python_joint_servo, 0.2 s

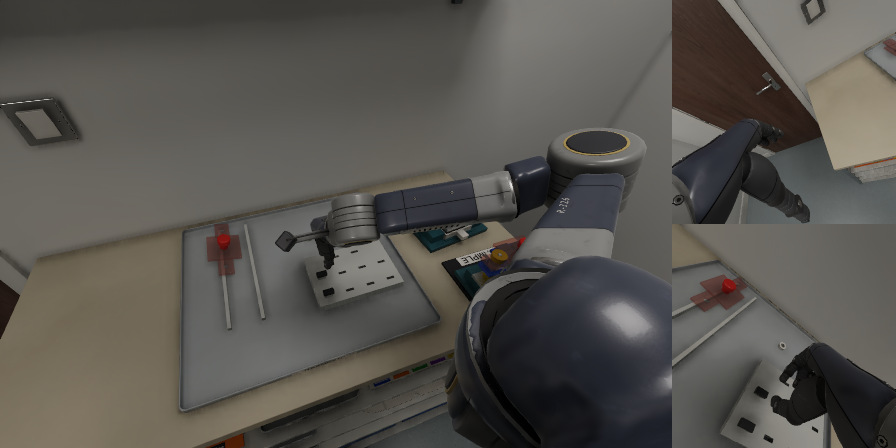R joints 66 93 -107 117 47 -63 81, 466 -268 93, 0 0 -100, 97 -26 0, 11, tips 15 28 124, 15 66 125, 6 43 74, -10 40 66, -21 39 59. L joints 94 89 -44 98 93 -99 4, 368 451 346, 0 0 -100, -100 0 0, 96, tips 15 12 123, 21 -106 124, 4 -106 125, -13 -107 122, -28 -104 102. Torso joints 601. Base. Head -34 44. Camera 101 -46 607, 59 -41 -70, -57 -83 0
right.servo_j([1.149, 1.623, -1.861, 2.038, 0.816, -1.096, 1.409])
right.gripper.move(0.011)
right.move_thumb(0.015, 0.028, 0.124)
right.move_index(0.015, 0.066, 0.125)
right.move_middle(0.006, 0.043, 0.074)
right.move_ring(-0.010, 0.040, 0.066)
right.move_little(-0.021, 0.039, 0.059)
left.servo_j([1.640, 1.548, -0.764, 1.709, 1.618, -1.729, 0.075])
left.gripper.move(0.096)
left.move_thumb(0.015, 0.012, 0.123)
left.move_index(0.021, -0.106, 0.124)
left.move_middle(0.004, -0.106, 0.125)
left.move_ring(-0.013, -0.107, 0.122)
left.move_little(-0.028, -0.104, 0.102)
torso.move(0.601)
base.move(0.000, 0.000, 0.000)
head.move(-0.601, 0.768)

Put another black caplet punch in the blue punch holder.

right.servo_j([1.106, 1.582, -1.897, 2.028, 0.756, -1.119, 1.465])
right.move_index(0.015, 0.065, 0.125)
left.servo_j([1.641, 1.549, -0.762, 1.710, 1.619, -1.730, 0.075])
